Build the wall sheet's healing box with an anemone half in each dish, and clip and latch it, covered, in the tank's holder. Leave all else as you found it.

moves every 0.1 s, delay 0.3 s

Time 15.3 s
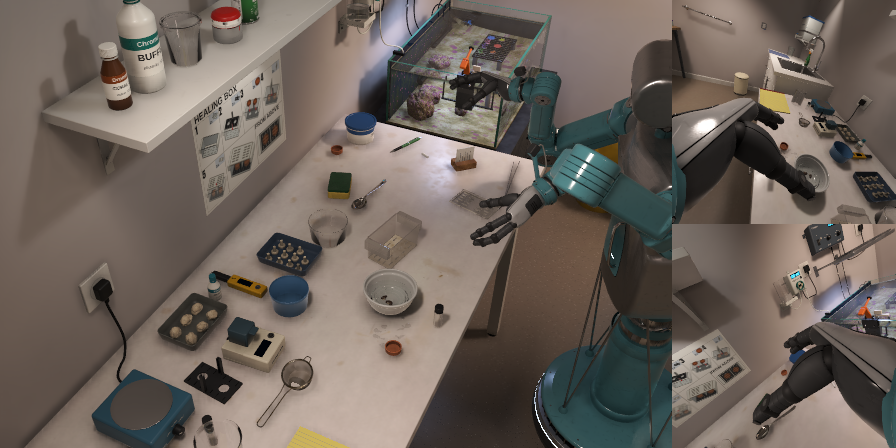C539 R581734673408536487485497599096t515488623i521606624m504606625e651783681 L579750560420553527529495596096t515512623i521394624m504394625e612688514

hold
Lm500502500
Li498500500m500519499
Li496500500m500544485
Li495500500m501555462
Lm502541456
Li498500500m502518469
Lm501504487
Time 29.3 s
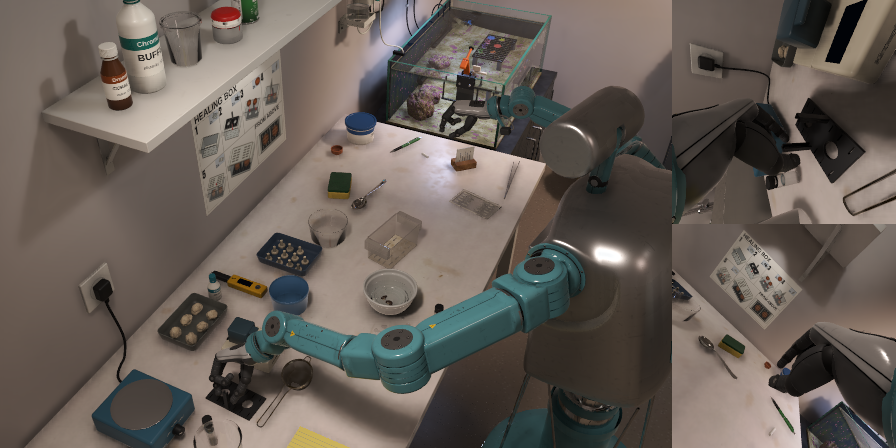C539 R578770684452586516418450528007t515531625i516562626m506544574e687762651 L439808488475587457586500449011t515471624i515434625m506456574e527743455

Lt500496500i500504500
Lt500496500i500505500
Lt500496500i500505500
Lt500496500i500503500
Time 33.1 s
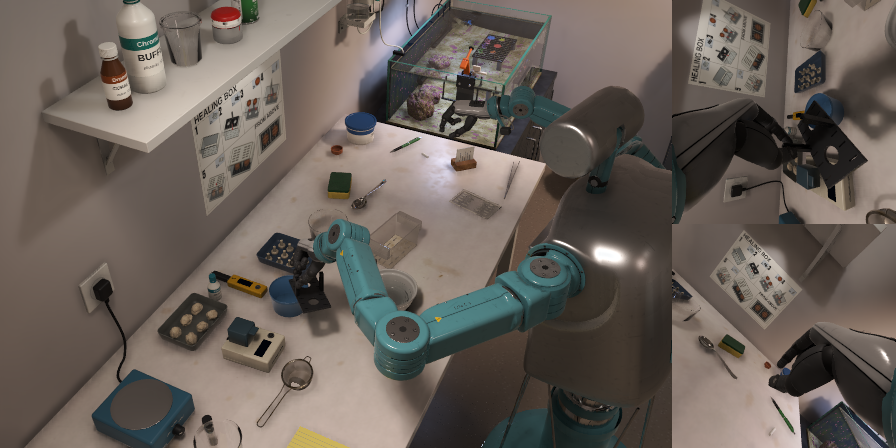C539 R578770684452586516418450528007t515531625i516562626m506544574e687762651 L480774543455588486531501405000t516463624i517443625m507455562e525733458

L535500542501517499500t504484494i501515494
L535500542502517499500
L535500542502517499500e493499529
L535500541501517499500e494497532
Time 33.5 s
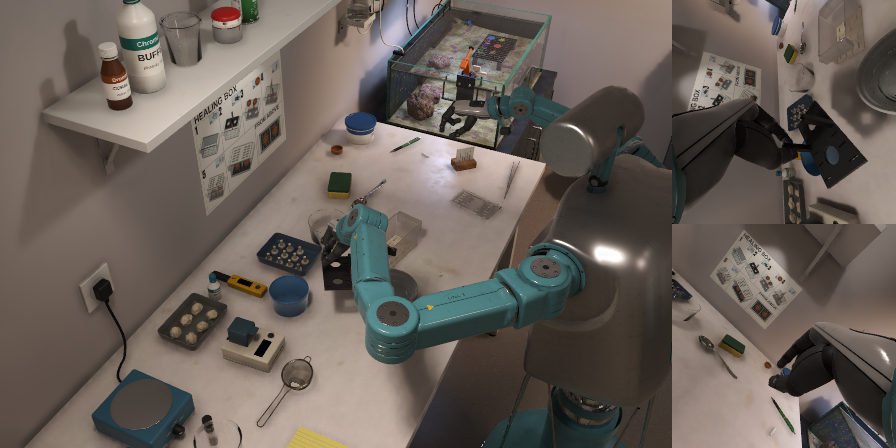C539 R578770684453587516418450528007t515531625i516562626m506544574e687762651 L494774559454589497510502401000t516463624i517443625m507455562e522734465

L534499541501517499500e495499534
L534500541501516499500e496501536
L534501542501516499500e498501537
L534501542501517499500
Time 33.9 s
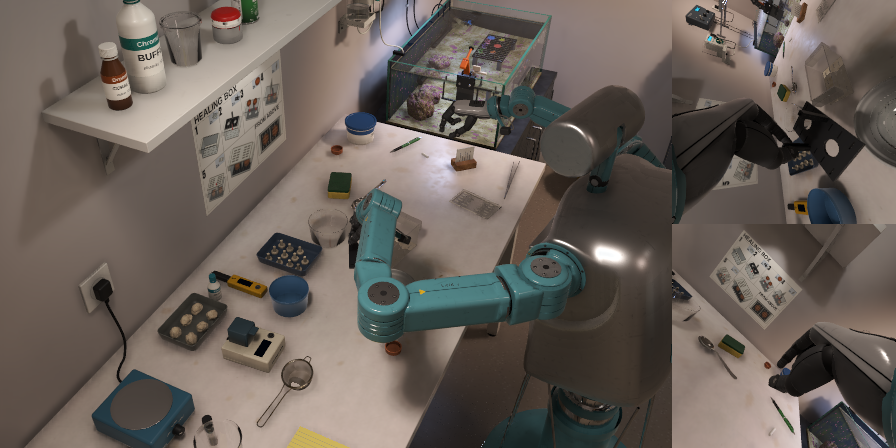C539 R578770684453586516418450528007t515531625i516562626m506544574e687762651 L511774580457589511482503402000t518463624i516443625m507455562e519734482

L534504540501517499500t501484494
L531513539501515499500
L527521536501514499500
L521520527501511499500
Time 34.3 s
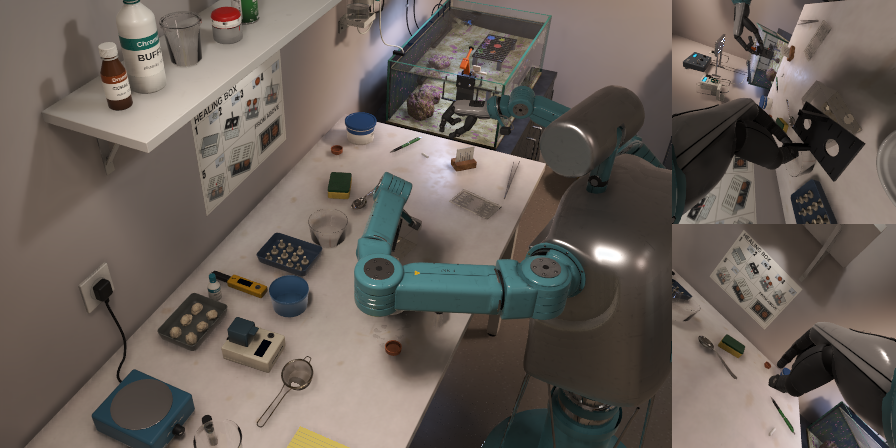C539 R578770684453586516418450528007t515531625i516562626m506544574e687762651 L527775598462590522458505409000t518463624i516443625m507455562e519735499

L514514516501507500500
L506507507
L501503503
L500500501t500484494
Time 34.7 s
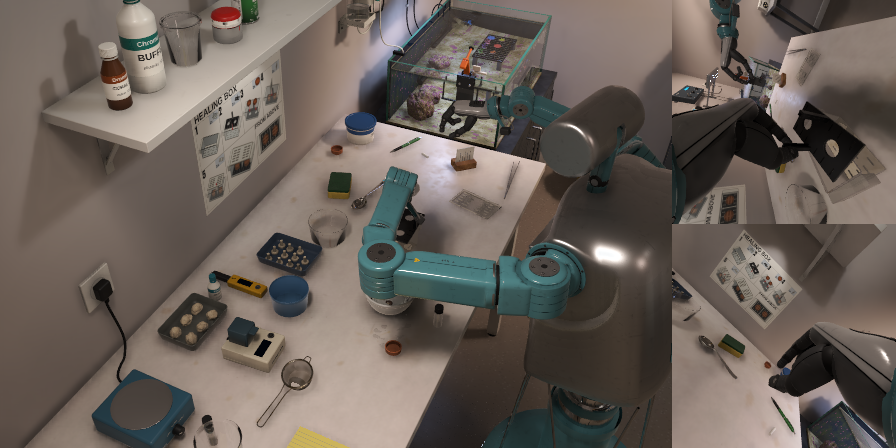C539 R578770684453587516418450528007t515531625i516562626m506544574e687762651 L538782612468590529442506419000t517463624i516443625m507455562e522740510

hold
hold
hold
L493502504498504501500
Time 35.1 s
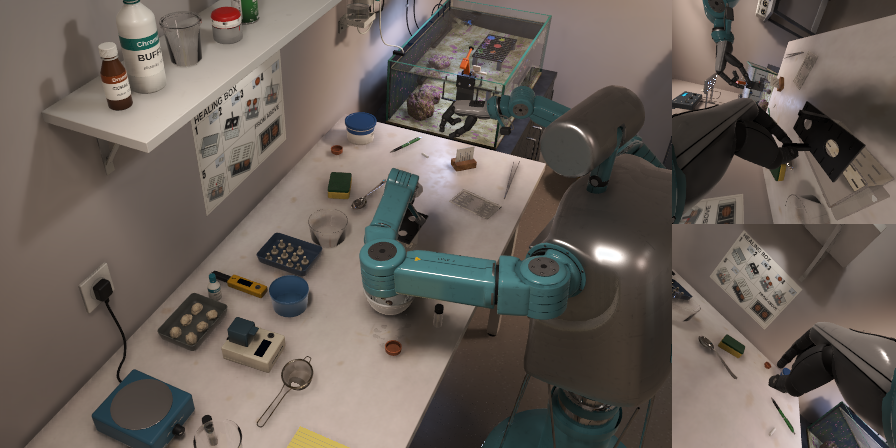C539 R578770684452586516418450528007t515531625i516562626m506544574e687762651 L539784613468590530441506419000t517463624i516443625m507455562e522740511

L486505508495507503500
L483509510495508504500
L486514508496507503500e505501514
L491521505497504502500
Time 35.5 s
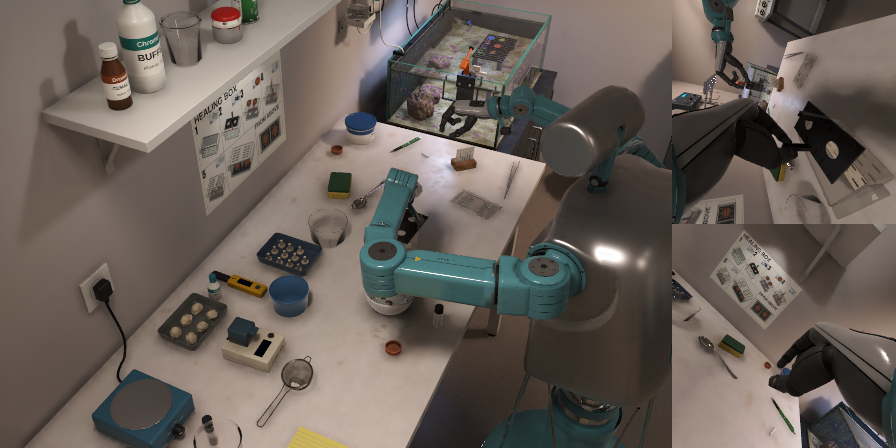C539 R578770684452586516418450528007t515531625i516562626m506544574e687762651 L538784614468590530439505421000t516462624i516443625m507455562e522740512

L496525502
L500529500
L500529499
L500525499
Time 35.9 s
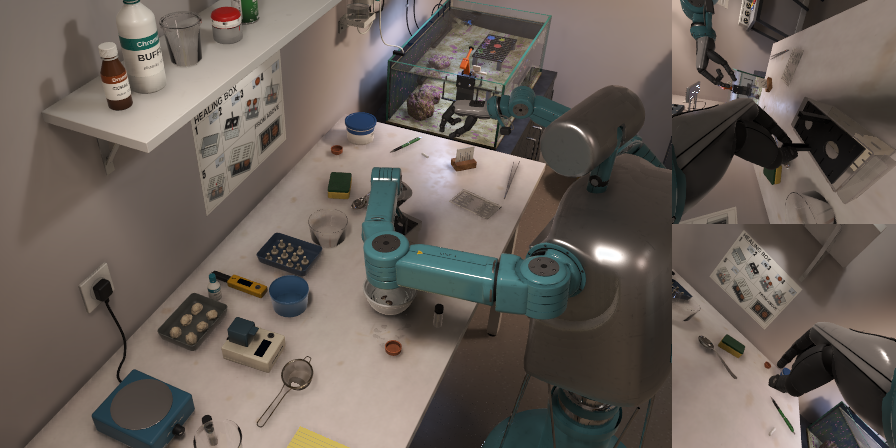C539 R578770684453586516418450528007t515531625i516562626m506544574e687762651 L532790617467590527432497427000t516463624i516443625m507455562e524741517

L500521500
L500516500
L499515500
L499507501t501489496
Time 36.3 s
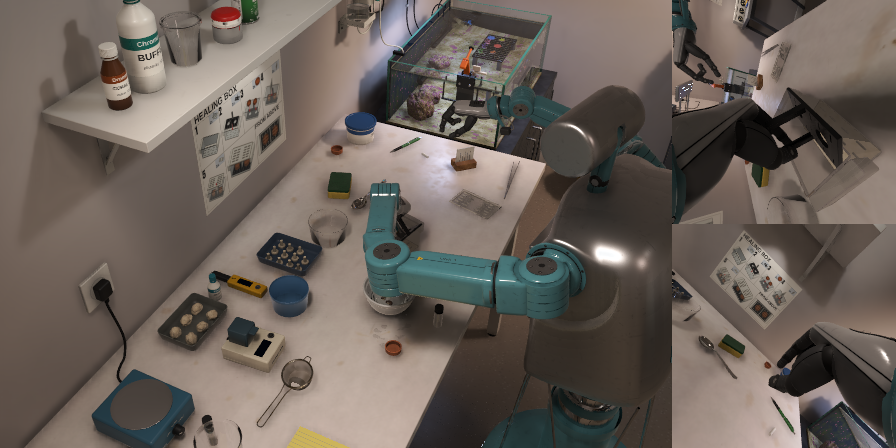C539 R578770684452586516418450528007t515531625i516562626m506544574e687762651 L532802617467590527432497427000t516463624i516443625m507455562e526748518

L501504500t501492497i502509497
Lt499502502i500499502m500501512
Lt499501502
Li499502501
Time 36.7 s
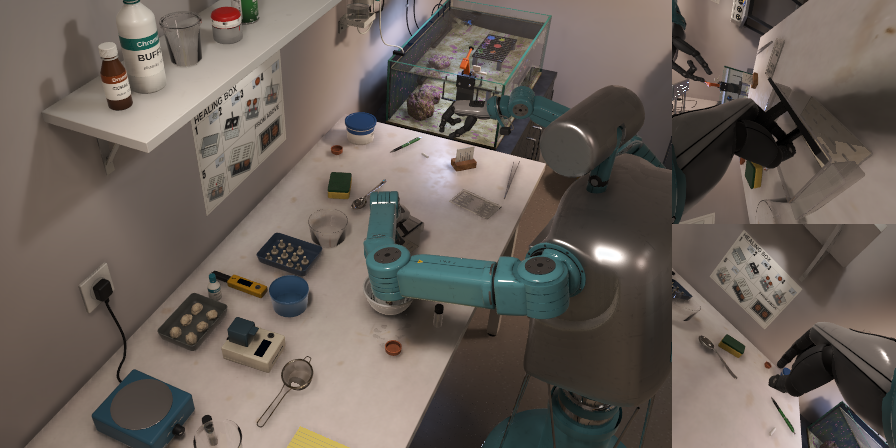C539 R578770684452586516418450528007t515531625i516562626m506544574e687762651 L531807617467590527432497427000t516458622i517448624m507455562e527751518

hold
Lt500498499i500504498
Lt500501499i500500499
Lt500506499i499491500
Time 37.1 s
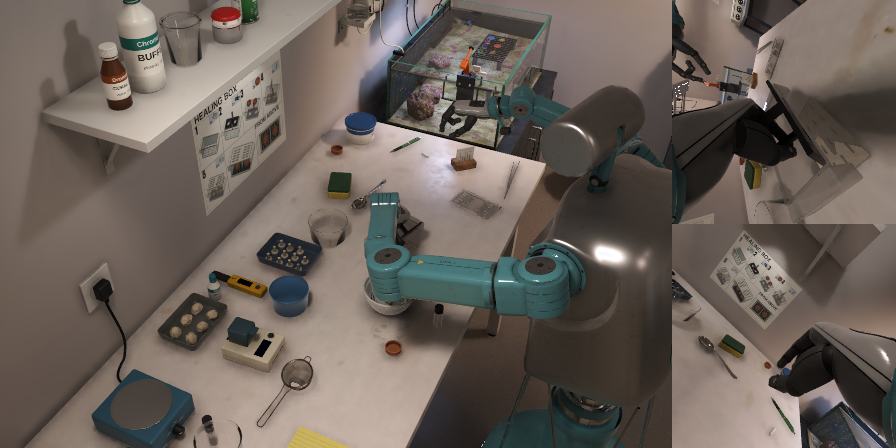C539 R578770684452586516418450528007t515531625i516562626m506544574e687762651 L532808617467590527432497427000t515460624i516446626m507456573e527751518

Lt500510500i499489500
Li499491500
hold
hold
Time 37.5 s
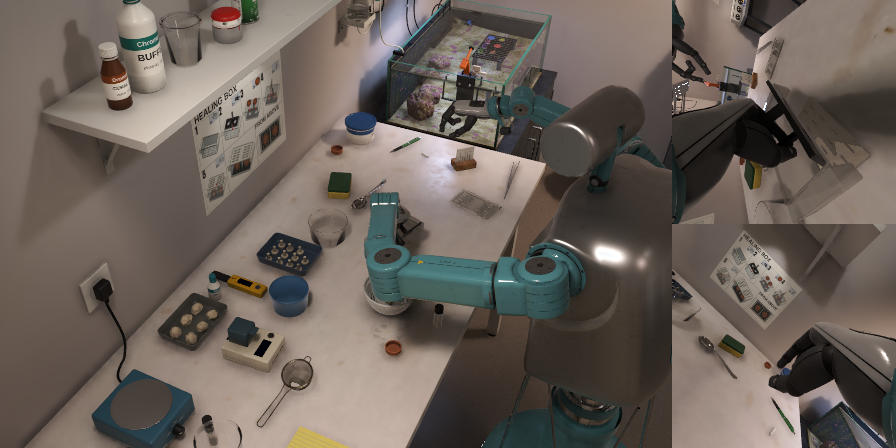C539 R578770684452586516418450528007t515531625i516562626m506544574e687762651 L532807617467590527432497427000t515463624i516443626m507456574e527751518

hold
hold
L500496499
L501490499
L502480499
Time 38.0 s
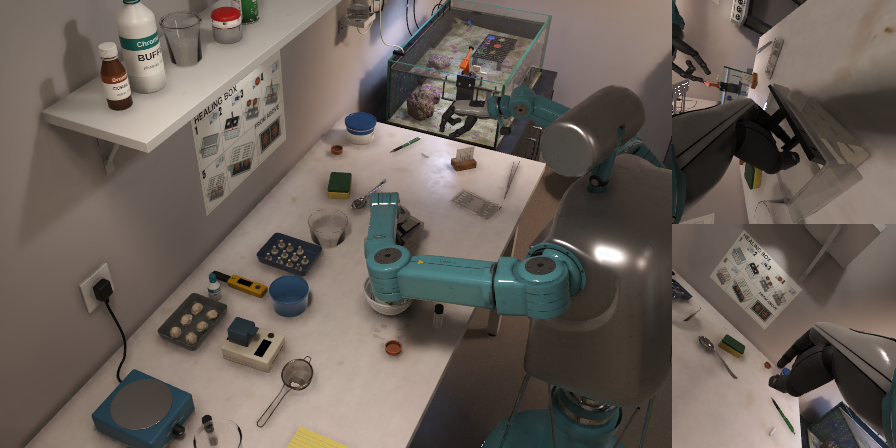C539 R578770684452586516418450528007t515531625i516562626m506544574e687762651 L532807617467590527432497427009t515470624i515436625m507456574e527751518

L502473498e495483497
L503467497e494480496
L504466497e495481496
L503472498e497485497
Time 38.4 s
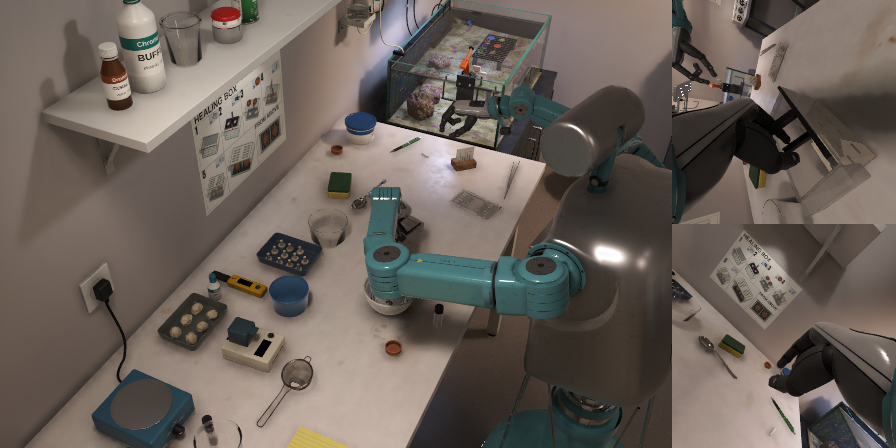C539 R578770684452586516418450528007t515531625i516562626m506544574e687762651 L532801617466590527432497427009t515470624i515436625m507456574e526749518

L501481499
L501491499
hold
hold
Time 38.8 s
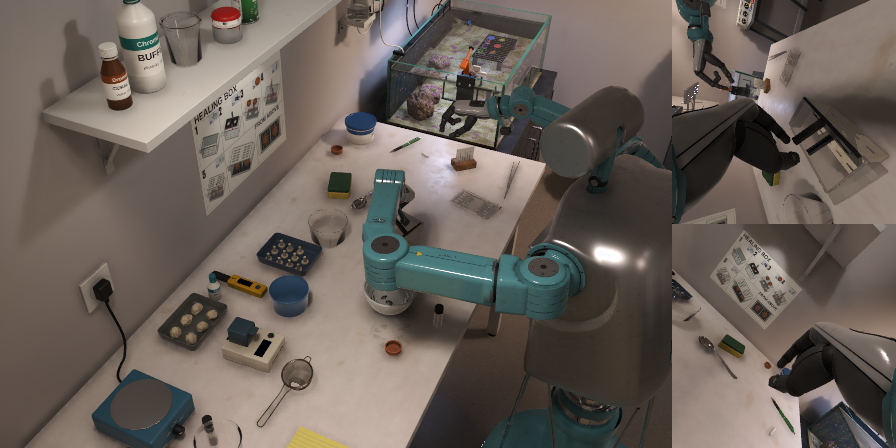C539 R578770684452586516418450528007t515531625i516562626m506544574e687762651 L533789616466590527432497427009t515470624i515436625m507456574e524741516

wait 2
L500491500
L499483499
L494486492501496498500
L487494485501492496500
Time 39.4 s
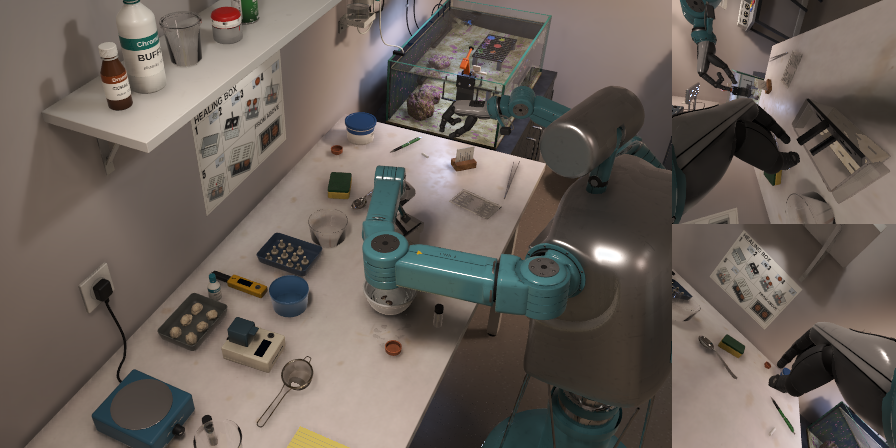C539 R578770684453586516418450528007t515531625i516562626m506544574e687762651 L534787616467590527432497427009t515470624i515436625m507456574e523739516

L481502477502488495500
L478506473503485494500
L477504470503484493500e493501464
L477499470503484493500e495498464
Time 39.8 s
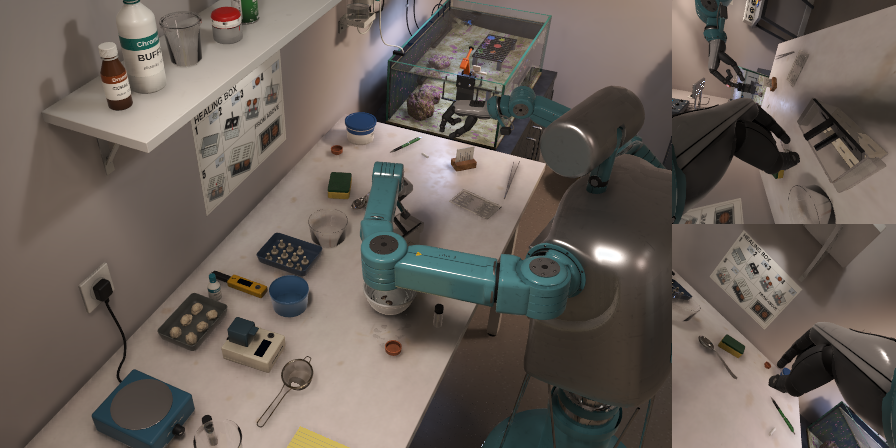C539 R578770684452586516418450528007t515531625i516562626m506544574e687762651 L530782611468591525438500421009t515470624i515436625m507456574e521738509

L477495470504484493500e497499464
L477493470504484493500
L477493470504484493500
L477493470504484494500
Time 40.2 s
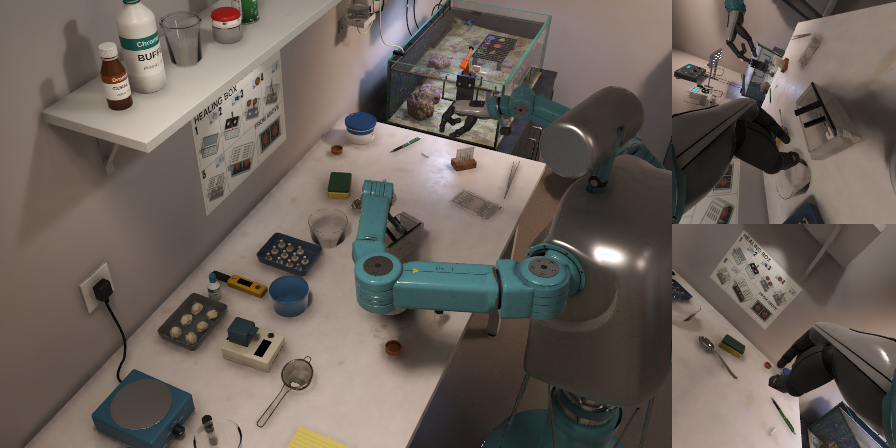C539 R578770684452586516418450528007t515531625i516562626m506544574e687762651 L520783598471593523459509409009t515470624i515436625m507456574e519739493

L476493470504484494500
L476492470504484494500
L477493470504484493500
L477493470504484493500
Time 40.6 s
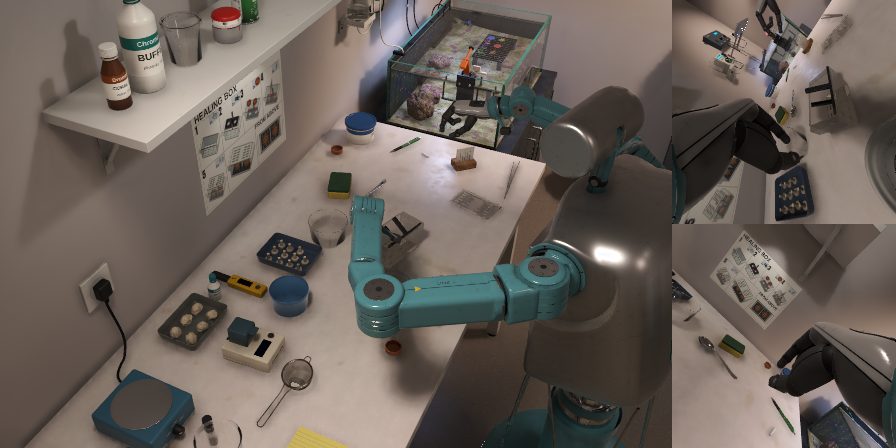C539 R578770684452586516418450528007t515531625i516562626m506544574e687762651 L511781587475594522480517404009t515470624i515436625m507456574e519739482

L477493470504484494500e508495473
L477493470504484494500
L476492470505484494500
L476493470505484494500
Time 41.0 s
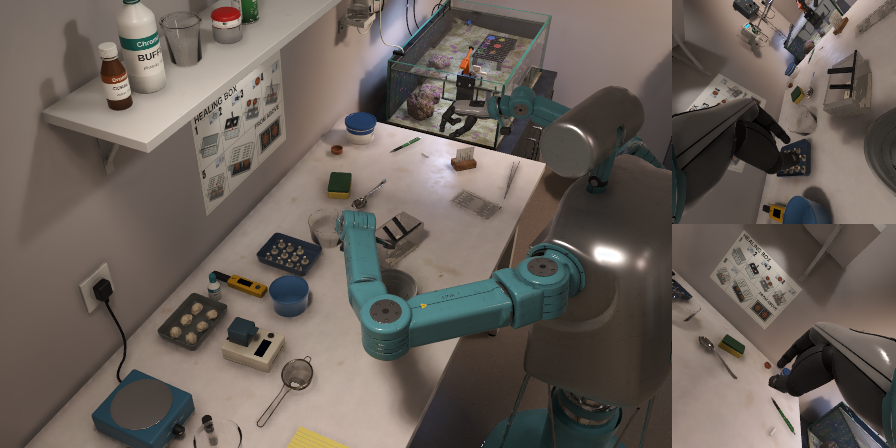C539 R578770684452586516418450528007t515531625i516562626m506544574e687762651 L501777574479595522506524403009t515470624i515436625m507456574e521739469

L477493470505484495500
L478493471505485495500
L483495477504488496500
L488497485503492498500
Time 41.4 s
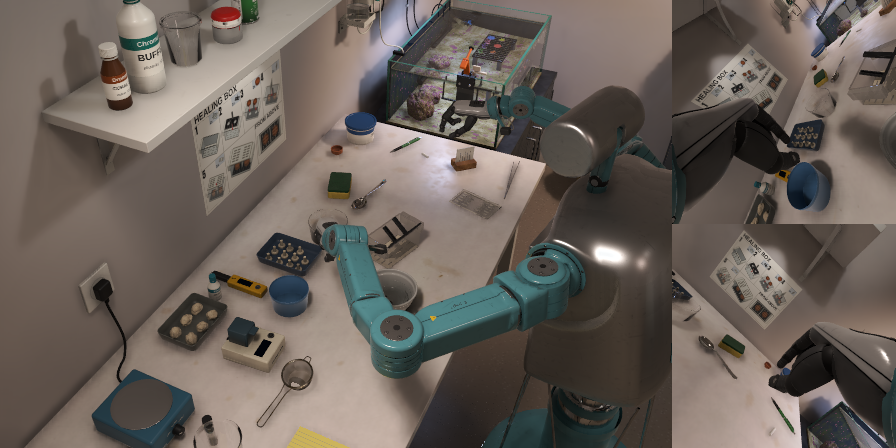C539 R578770684452586516418450528007t515531625i516562626m506544574e687762651 L489774560483595525534530411009t515470624i515436625m507456574e526737455

L494499493501496499500
hold
hold
hold
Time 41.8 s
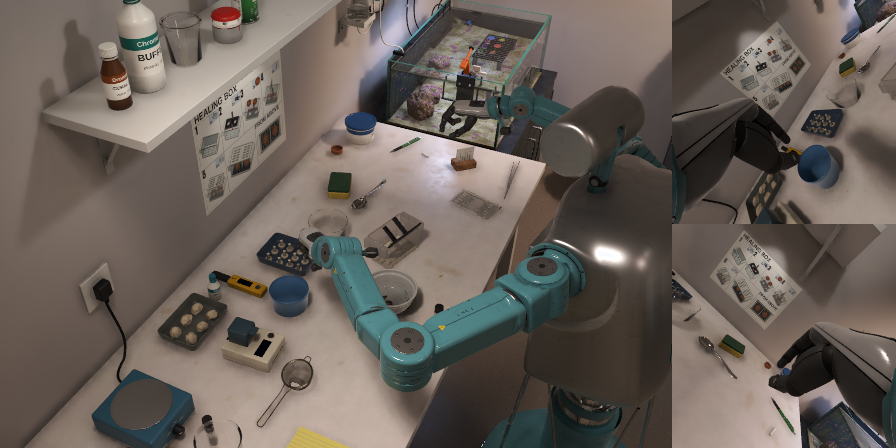C539 R578770684452586516418450528007t515531625i516562626m506544574e687762651 L483772551483595528549532419009t515470624i515436625m507456574e529737451

hold
B500497503
B499490512
L501499500 B499480524
B499469535
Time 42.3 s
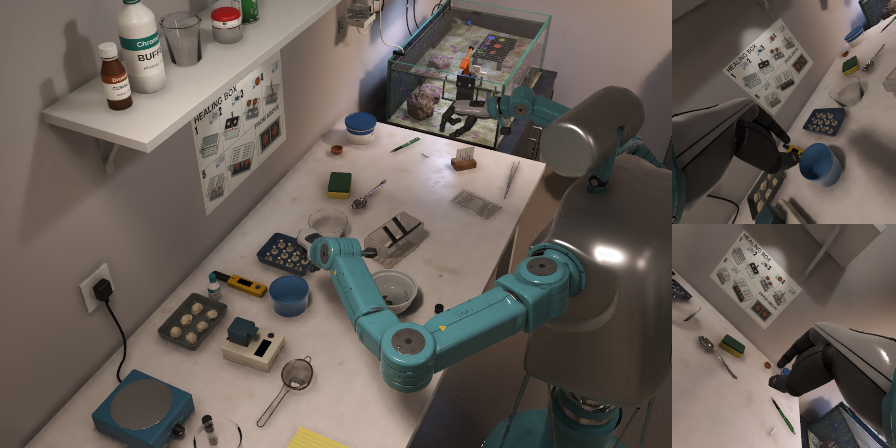C539 R578770684452586516418450528007t515531625i516562626m506544574e687762651 L483772551483595527549532419009t515470624i515436625m507456574e529737451

B498460546
B498453555
B499446563
B500441569
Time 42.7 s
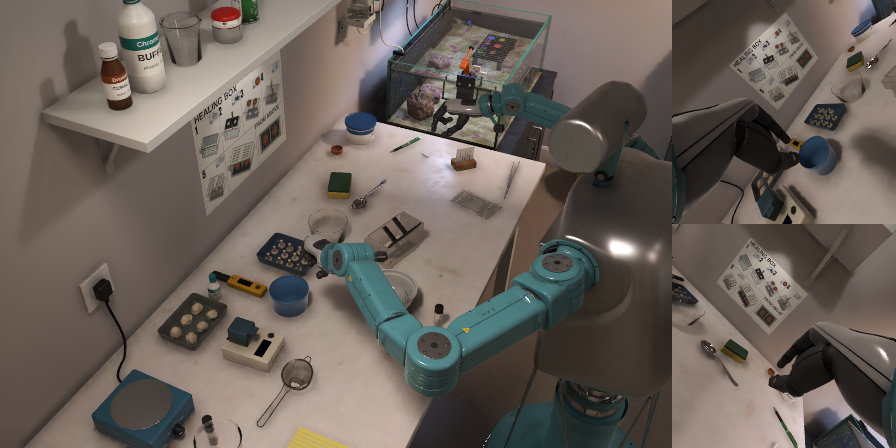C539 R569770686451587511416450519007t515531625i516562626m506544574e681762664 L489772543481595525558532425009t515470624i515436625m507456574e546737448

B500439572
B500438573
B499438573
B499440571
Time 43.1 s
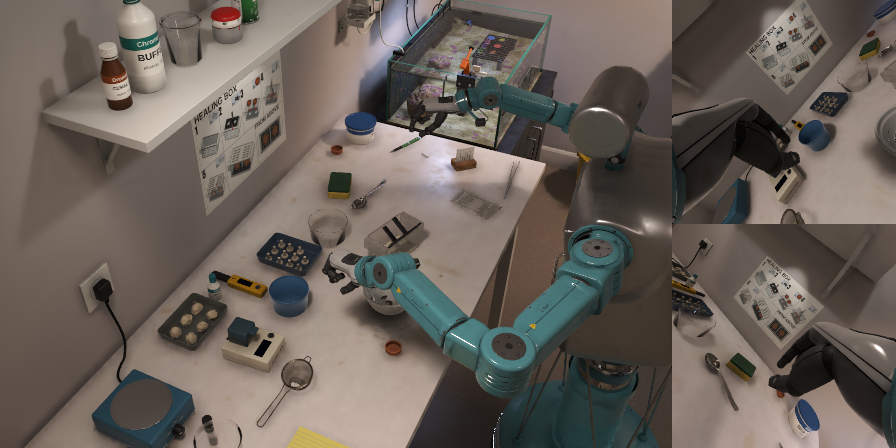C539 R552770686450587501413450501007t515531625i516562626m506544574e665762688 L504772529476595521572532439009t515470624i515436625m507456574e579737448

B500444566
B500450559
B499457551
B498466541
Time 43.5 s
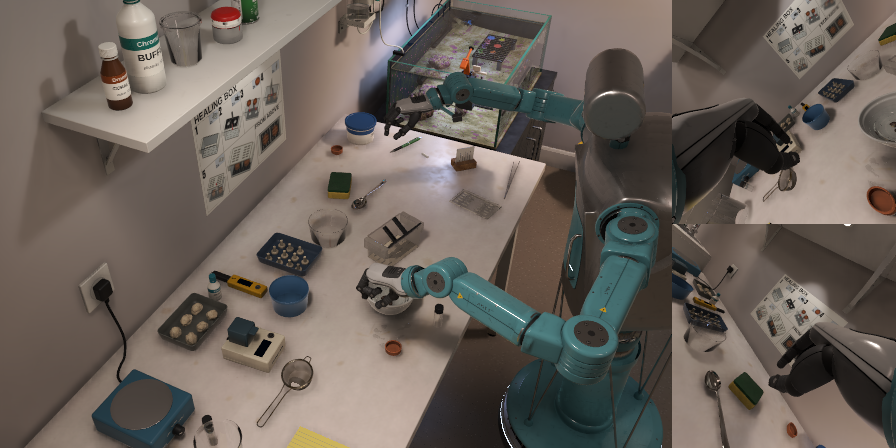C539 R534770682451587489415450482007t515531625i516562626m506544574e644762709 L522771518471595515584532456009t515470624i515436625m507456574e613737456

B499475530
B499485518
hold
hold
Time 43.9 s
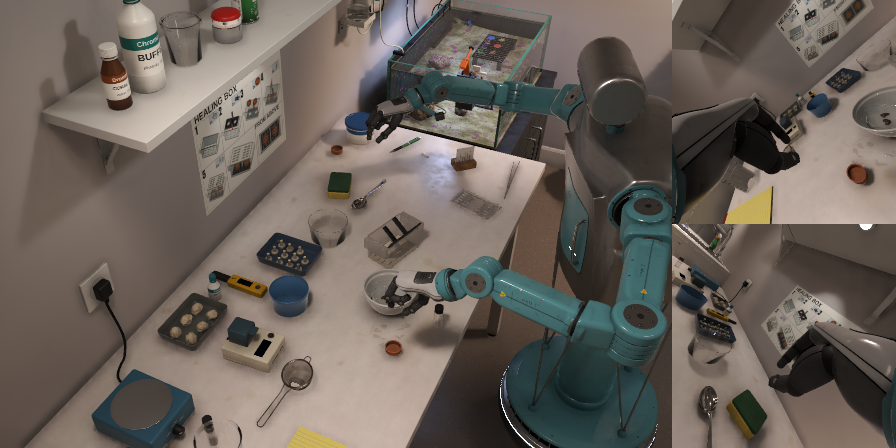C539 R524770677453586483419450471007t515531625i516562626m506544574e630762719 L533771514470595511589532468009t515470624i515436625m507456574e632737464

hold
hold
hold
L500500500
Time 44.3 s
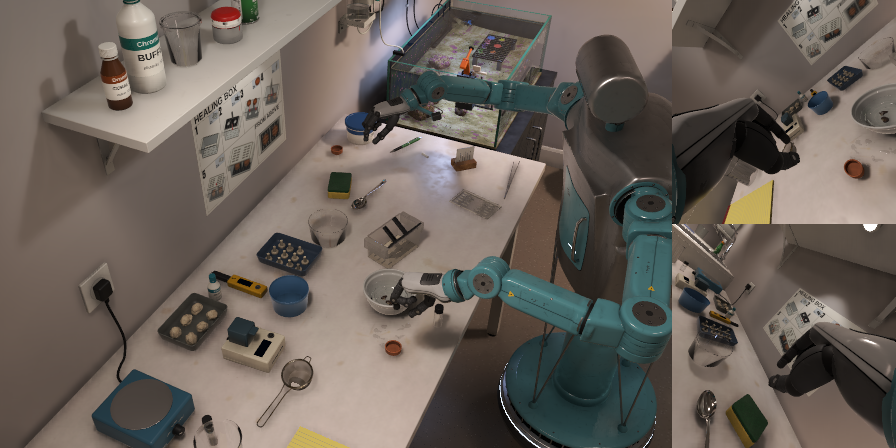C539 R523770676453586483419450470007t515531625i516562626m506544574e628762720 L534772513470595511589532469009t515470624i515436625m507456574e633737465

hold
hold
R501503489499497497500t500498500i499502500
R502506476498493493500t500495500i499505500
R502508466498491489500
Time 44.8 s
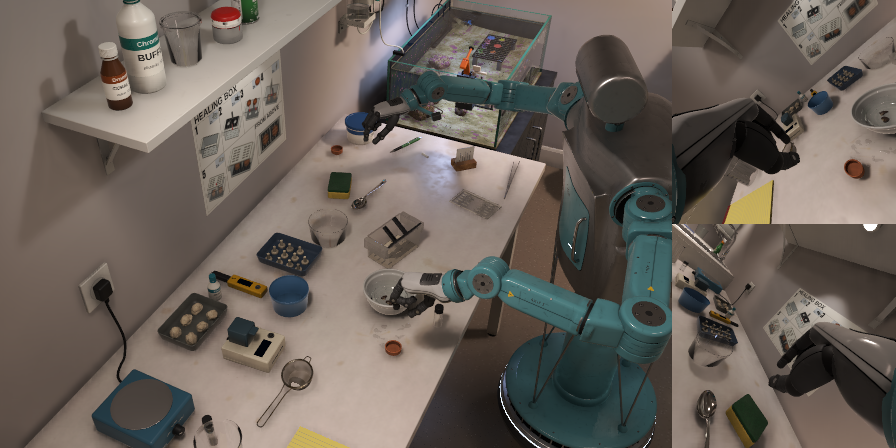C539 R523770677453586483419450470007t515531625i516562626m506544574e629762720 L534772513470595511589532469009t515470624i515436625m507456574e633737465

R503510460498489487500i500503500
R503511457499488487500
R503510457500488487500
R503510457501489487500
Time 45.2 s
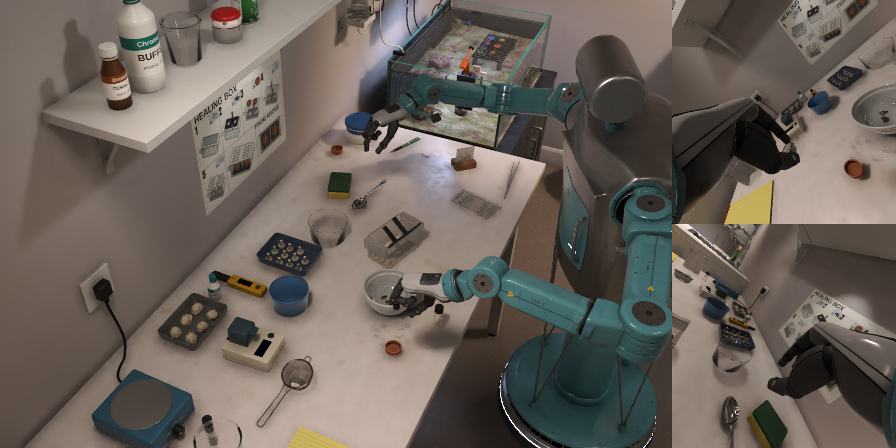C539 R525774663469592475417461461014t515526625i515567626m506544574e620764714 L534772513470595511589532469009t515470624i515436625m507456574e633737465

R503511457501489487500
R503511456501488486500
R503511456501488486500
R503511456502489487500
